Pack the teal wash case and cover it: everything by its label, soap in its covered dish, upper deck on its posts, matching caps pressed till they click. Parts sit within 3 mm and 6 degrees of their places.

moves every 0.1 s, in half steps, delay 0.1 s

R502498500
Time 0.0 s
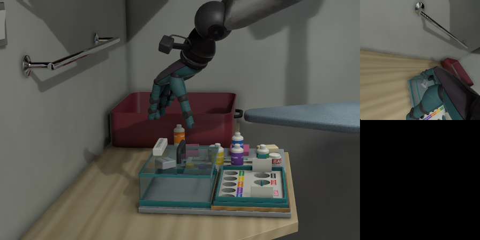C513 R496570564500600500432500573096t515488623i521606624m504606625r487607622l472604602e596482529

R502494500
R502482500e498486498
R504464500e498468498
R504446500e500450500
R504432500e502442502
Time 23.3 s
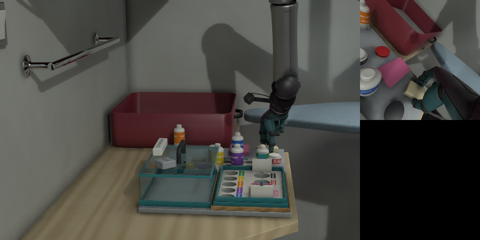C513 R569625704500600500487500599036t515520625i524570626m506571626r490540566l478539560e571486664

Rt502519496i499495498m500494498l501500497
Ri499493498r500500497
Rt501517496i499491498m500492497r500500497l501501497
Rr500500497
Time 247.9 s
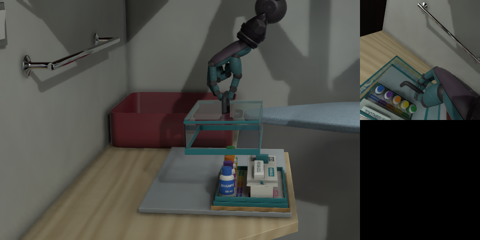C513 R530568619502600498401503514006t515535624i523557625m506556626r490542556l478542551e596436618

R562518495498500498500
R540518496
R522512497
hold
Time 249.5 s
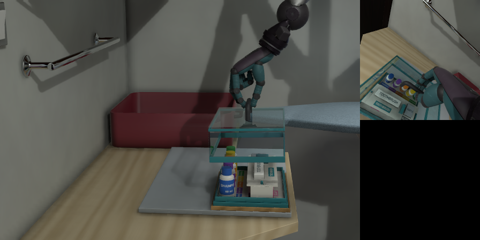C513 R542573617504600497401505513006t515535624i523557625m506556626r490542556l478542551e596436619

R502544502
R502558500
R502564500
R504566500
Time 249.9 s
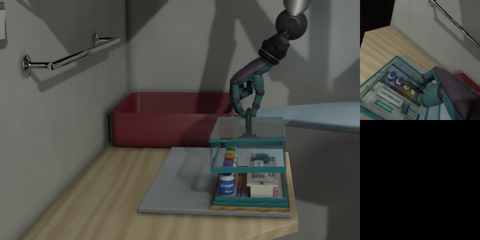C513 R542580617505600496401505511006t515535624i523557625m506556626r490542556l478542551e590441622

R504562502t500514495m499493497r500501500
R504544502
hold
hold
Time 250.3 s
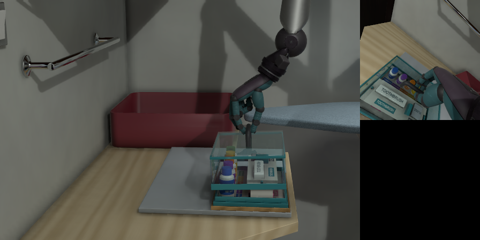C513 R542590617505600496401505511006t515535624i523557625m506556626r490543556l478542551e580449624

R504500500
hold
hold
R502506500502500500500
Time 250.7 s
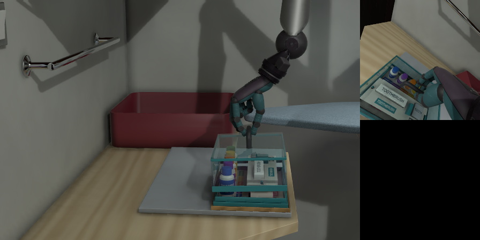C513 R543590617505600496401505511006t515535624i523557625m506556626r490543556l478542551e579450624

R502514500
R506514496
R510510492
R515510487504502506500
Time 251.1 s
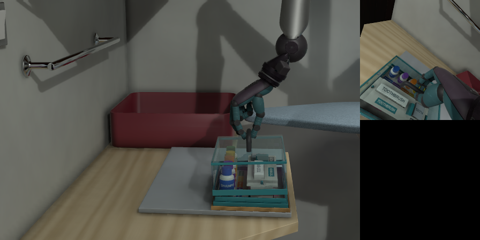C513 R543592616505600497401505511006t515535624i523557625m506556626r490543556l478542551e577452623

R517514487506502510500
R514516491506500510500
R506514498
R502508502
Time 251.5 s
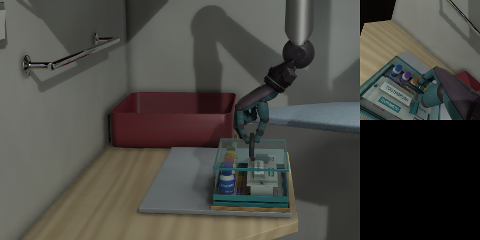C513 R544595614501600500401501512006t515535624i523557625m506556626r490543556l478542551e574455619

hold
R502498502500500500500
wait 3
Rt500507498i500496499m500496499
Rt500501500i500499500m500499500
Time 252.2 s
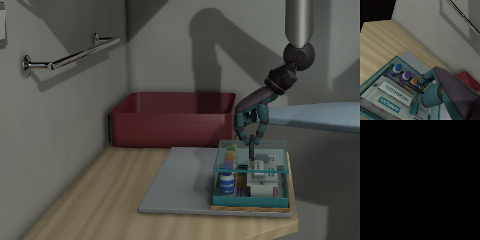C513 R544596615500600500401500511007t515535624i524557626m506557626r490543556l478542551e573456619

Rt500498500i500502500m500502500
R504494502t500496500i500504500m500504500
R504482500t500490499i500511500m500512499r500499502l500499501
R504466500t500481499i500519499m500518499r500498504l500499503
R510440498t500486500i500516500m500516499r500499503l500499503
R520418493i500509500r500499506l501498506
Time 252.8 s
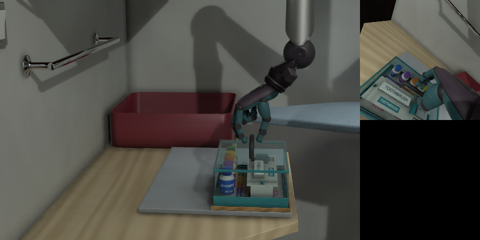C513 R544594615500600500401500511027t515525624i523567626m506568625r490542558l478541552e575454619

R530406489r500499505l500499503
R535410484r500499505l500500503
R533432486r500500502l500500502
R528458489r500500502l501499502
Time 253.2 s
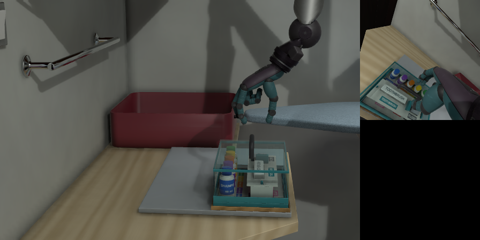C513 R548580613500600500401500511045t514517624i523576626m506577625r490540564l478540557e588441616

R518478493l501499502
hold
R506496500
hold
